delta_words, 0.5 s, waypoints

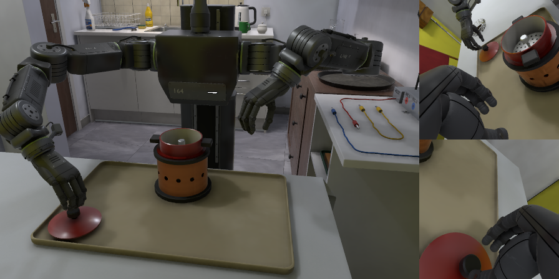R -307 426 616, 3 100 -2, 87 -4 -48, 33, tips 13 17 105, 18 62 106, 3 62 105, -10 62 103, -23 64 92. L 107 283 696, 0 100 0, 98 0 22, 27, tips 13 -19 104, 18 -60 105, 3 -59 105, -10 -60 102, -23 -61 92. Base. Camera 503, 0 41 91, 100 0 0

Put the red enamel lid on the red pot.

R down 30 tipaway 0 open 9t499495500i500504500m500505500r500505500l500504500 L right 0 tipaway 0 open 1t500501500i500500500m500500500r500500500l500500500 B500499500
